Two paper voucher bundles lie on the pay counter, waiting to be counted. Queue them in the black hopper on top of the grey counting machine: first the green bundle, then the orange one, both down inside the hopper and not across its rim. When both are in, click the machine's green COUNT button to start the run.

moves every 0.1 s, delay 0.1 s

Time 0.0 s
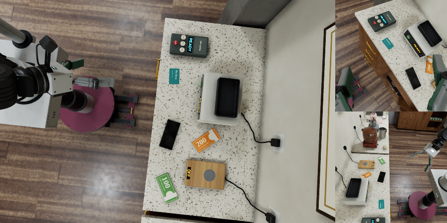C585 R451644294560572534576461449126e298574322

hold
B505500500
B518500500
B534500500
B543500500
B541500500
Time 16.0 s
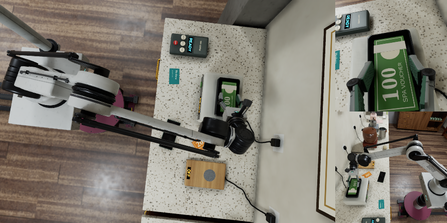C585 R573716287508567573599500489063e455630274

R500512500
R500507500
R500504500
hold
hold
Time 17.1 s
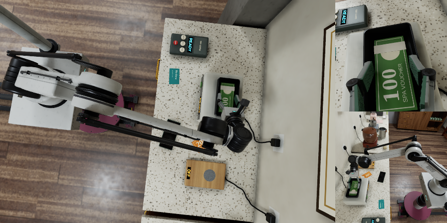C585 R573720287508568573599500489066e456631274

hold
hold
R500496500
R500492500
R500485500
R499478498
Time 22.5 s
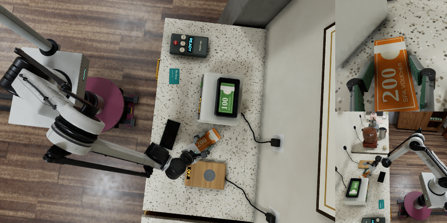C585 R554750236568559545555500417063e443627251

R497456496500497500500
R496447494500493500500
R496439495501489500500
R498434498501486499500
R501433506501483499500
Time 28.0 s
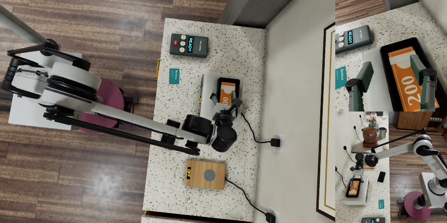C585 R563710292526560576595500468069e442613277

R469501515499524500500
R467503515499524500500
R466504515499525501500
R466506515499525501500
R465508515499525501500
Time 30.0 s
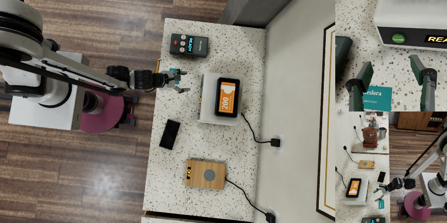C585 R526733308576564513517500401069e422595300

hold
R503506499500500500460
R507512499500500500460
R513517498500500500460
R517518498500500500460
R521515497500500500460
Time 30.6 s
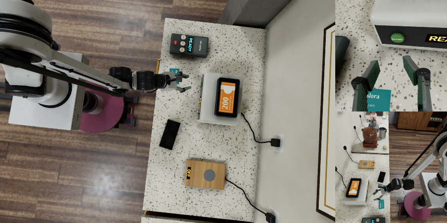C585 R530738308576564513517500401031e428599300

R524512497500500500469
R525508497
R523504497
R520501498
R517500498
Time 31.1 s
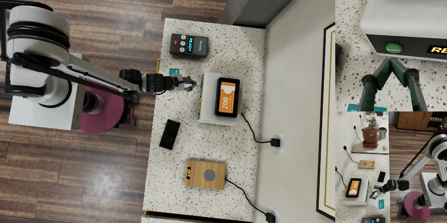C585 R539741306576564513517500401000e434603299

R514500499
R510500499
R506500499
R502500500
R497500500
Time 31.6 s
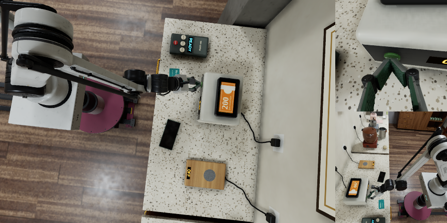C585 R542741306576564513517500401000e435604299

R490499501
R481496502
R476493502
R480494502
hold
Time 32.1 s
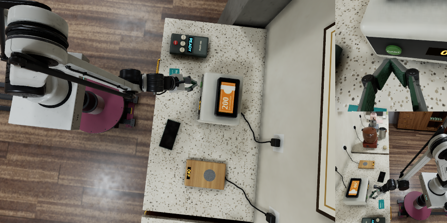C585 R536739307576564513517500401000e432601299

hold
hold
R499499500
hold
R499498500500500501540
R491490501500500501540
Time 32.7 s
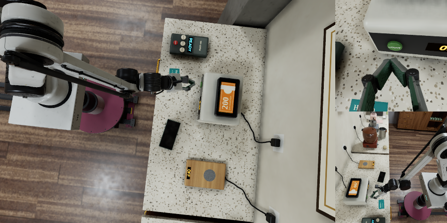C585 R535739307576564513517500401000e431601299

R482480502500500500540
R472469503500500500540
R466461504500500500540
R464459504500500500540
R464460504500500500538
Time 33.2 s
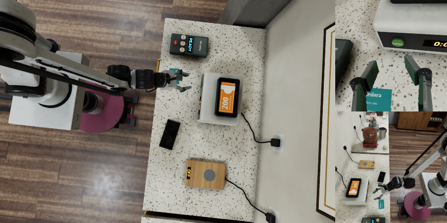C585 R525727308575565513517500401065e415591300

R469465503
R474472503
R483482502500499499500
hold
hold
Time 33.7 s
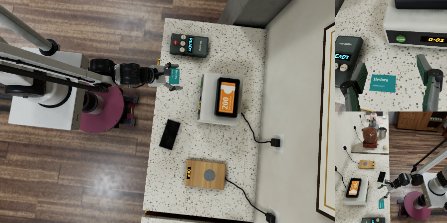C585 R515717309575565513517500401088e397584300

R500499500
hold
hold
hold
hold
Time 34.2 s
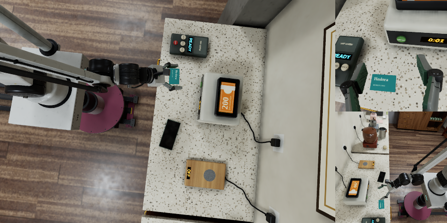C585 R515716309575564513517500402088e397584300

hold
hold
hold
hold
hold
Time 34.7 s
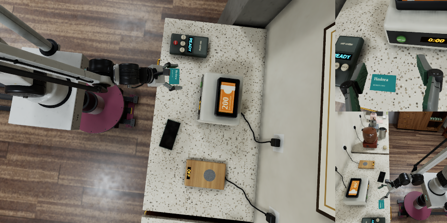C585 R515716309575564513517500402088e397584300

hold
hold
hold
hold
hold
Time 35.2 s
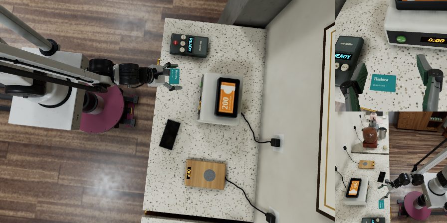C585 R515716309575564513517500402088e397584300

done
